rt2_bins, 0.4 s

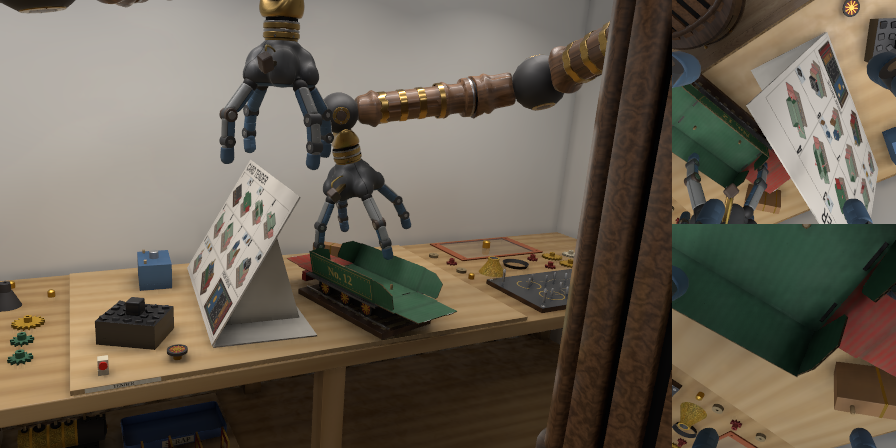R 651 51 132, 0 -27 -96, 100 0 0, 195, tips 0 -107 179, 108 0 179, 0 107 179, -107 0 179. L 492 305 348, 0 0 -100, -26 97 0, 174, tips 0 97 179, 97 0 179, 0 -97 179, -97 0 179. Base. Camera -449 611 479, 88 -39 -25, -40 -92 5

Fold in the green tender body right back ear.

0 97 131 126 128 128 128 1 128 128 128 127 128 128 128 128 128 128 128 128 128 128 128 128 128 128 27 128 128 128 128 128 128 128 128 128 128 128 128 128 128 128
